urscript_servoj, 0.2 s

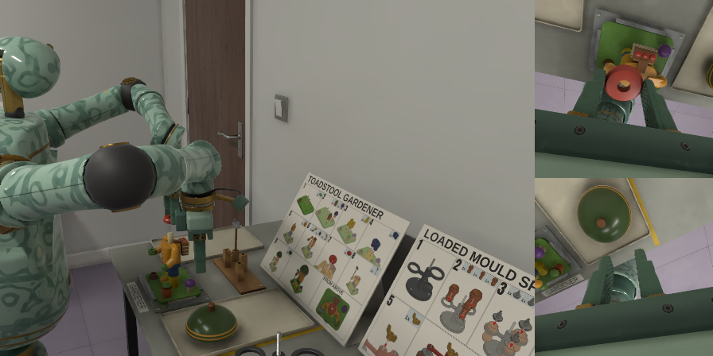R joints 131 57 -121 124 -105 93 -136, 410 -255 197, 0 0 -100, -18 -98 0, 27. L joints 120 19 -107 110 131 -89 119, 411 38 191, 1 1 -100, 10 -99 0, 43. Torso joints 292. Base. Camera 193 -1164 654, 35 89 -29, 93 -37 1
servoj([2.2930, 0.9907, -2.1153, 2.1639, -1.8410, 1.6209, -2.3744]) # right
rq_move(193) # right
servoj([2.0884, 0.3253, -1.8598, 1.9281, 2.2870, -1.5561, 2.0777]) # left
rq_move(156) # left
set_torso([0.292])
set_base([0.000, 0.000, 0.0000])

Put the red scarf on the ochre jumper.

servoj([2.2922, 0.9894, -2.1145, 2.1633, -1.8403, 1.6201, -2.3733]) # right
servoj([2.0829, 0.2566, -1.8521, 1.9144, 2.2747, -1.5290, 2.1165]) # left
rq_move(179) # left
